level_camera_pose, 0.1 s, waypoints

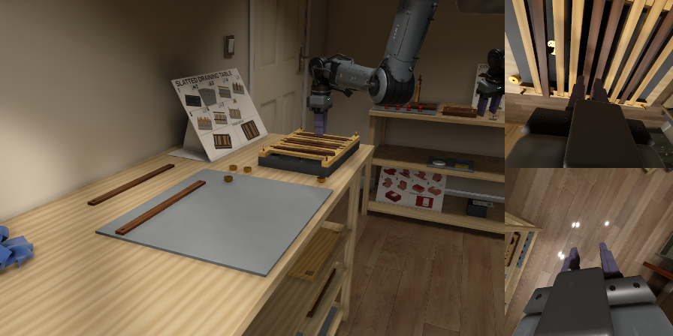R 857 325 1601, 9 94 34, 96 -18 22, 40. L 232 367 1463, 3 100 -1, 48 0 88, 19. Base. Camera 469, 0 32 95, 100 0 0
R714581650509594534596482522040 L558592616503600499548500588019 B500500500

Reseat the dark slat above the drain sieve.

L555592610500600500547500588019
